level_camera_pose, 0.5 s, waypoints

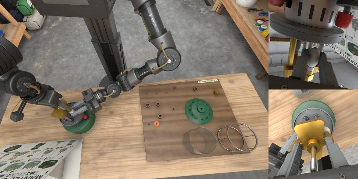R -353 500 181, 0 100 0, -99 0 15, 46. L -321 564 178, -85 -2 -53, 53 0 -85, 21. Base. Camera 735, -6 89 45, 100 6 0
R412625295500600500401500515046 L420641295415498447553500415021 B500500500

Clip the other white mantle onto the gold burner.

R412624295500600500401500515046 L421642296416498447553499416031
